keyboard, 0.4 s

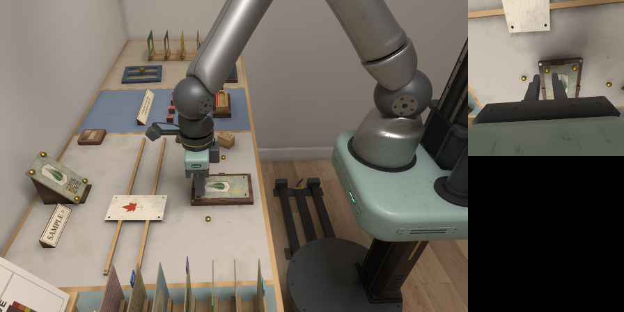R -71 521 540, 0 100 0, -5 0 100, 22. Base. Camera 574, 1 63 78, 100 -1 0

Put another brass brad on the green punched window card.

> d16 f8 s47
